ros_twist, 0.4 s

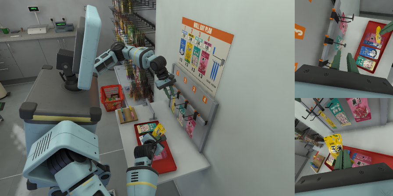R 439 -84 963, 60 65 -47, 52 -76 -38, 2. L 567 70 1125, 32 -31 -90, -95 -6 -31, 20. Base. Camera 207 -622 1674, 24 77 -59, 96 -29 0

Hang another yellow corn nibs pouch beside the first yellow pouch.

right_twist: {linear: {x: 0.017, y: 0.149, z: 0.090}, angular: {x: 0.31, y: -1.18, z: 0.18}}
right_gripper: {position: 0.002}
left_twist: {linear: {x: -0.211, y: 0.005, z: -0.034}, angular: {x: -0.01, y: -0.43, z: -0.46}}
left_gripper: {position: 0.050}
cmd_vel: {linear: {x: 0.000, y: 0.000}, angular: {z: 0.000}}
